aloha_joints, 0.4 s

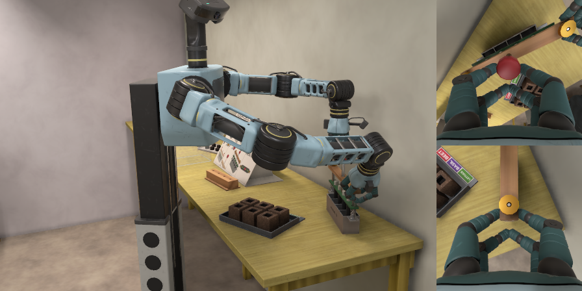R joints 66 29 -75 66 -77 71 -162, 547 -70 148, -10 56 -82, 98 17 0, 21, tips 19 -18 130, 19 19 130, -19 5 125, -19 -5 125. L joints 83 26 -84 87 -96 93 -46, 504 81 232, 0 0 -100, -30 -96 0, 30, tips 18 22 130, 19 -24 131, -19 -5 125, -19 5 125. Torso joints 831. Base. Camera 349 -1328 622, -17 96 -24, 99 17 -4
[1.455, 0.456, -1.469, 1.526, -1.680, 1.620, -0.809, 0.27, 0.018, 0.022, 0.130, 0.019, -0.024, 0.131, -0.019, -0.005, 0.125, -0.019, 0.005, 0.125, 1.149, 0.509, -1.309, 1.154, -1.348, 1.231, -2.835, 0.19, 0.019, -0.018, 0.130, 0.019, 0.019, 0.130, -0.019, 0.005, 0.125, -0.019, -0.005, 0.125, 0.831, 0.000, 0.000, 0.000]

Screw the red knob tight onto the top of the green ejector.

[1.469, 0.474, -1.481, 1.521, -1.672, 1.611, -1.374, 0.14, 0.018, -0.010, 0.113, 0.019, 0.023, 0.100, -0.019, 0.019, 0.107, -0.019, -0.019, 0.107, 1.149, 0.511, -1.309, 1.157, -1.348, 1.229, -2.832, 0.06, 0.018, 0.012, 0.115, 0.018, -0.027, 0.093, -0.019, -0.024, 0.102, -0.019, 0.024, 0.102, 0.832, 0.000, 0.000, 0.000]
